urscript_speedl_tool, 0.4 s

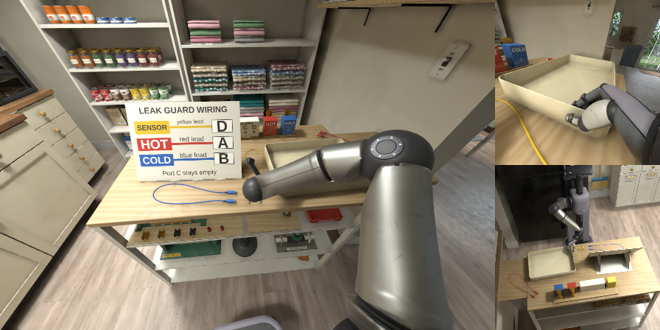R 107 464 436, -4 71 70, 99 -9 14, 0, tips 13 31 104, 18 44 105, 3 43 104, -11 42 103. Base. Head -10 43. Camera 1356, 0 68 74, 100 0 0

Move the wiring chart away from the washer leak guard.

speedl(in_tool([0.000, 0.000, 0.000, 0.00, 0.00, 0.00]), a=5)
rq_move(182)
set_thumb([0.000, -0.034, 0.001])
set_index([0.001, 0.038, 0.000])
set_middle([0.000, 0.035, 0.003])
set_ring([0.000, 0.048, -0.003])
set_base([0.000, 0.000, 0.000])
set_head([0.00, 0.00])
